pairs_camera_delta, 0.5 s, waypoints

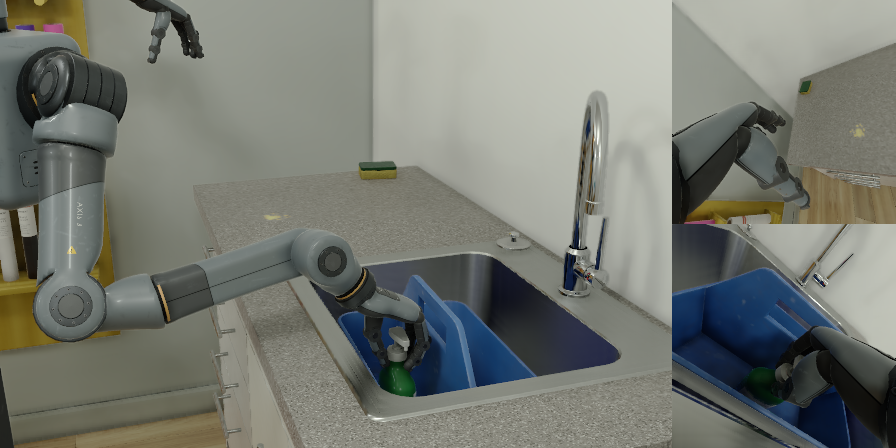R 95 206 1198, 9 94 34, 96 -17 21, 18, tips 17 28 124, 25 62 125, 6 62 125, -13 56 121. L -343 -361 1638, 1 95 32, -64 26 -72, 96, tips 17 13 122, 29 -106 123, 6 -107 125, -18 -107 121. Camera 716, -1 -95 -32

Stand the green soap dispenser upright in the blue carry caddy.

R: position x=+0 y=+7 z=+2 rotation rx=+0.0 ry=+0.0 rz=-0.1 grip=-15 thumb thumb_x=+3 thumb_y=+24 thumb_z=-8 index index_x=-1 index_y=-17 index_z=-6 middle middle_x=+0 middle_y=-8 middle_z=-3 ring ring_x=+0 ring_y=+1 ring_z=+0 | L: position x=-1 y=+0 z=+0
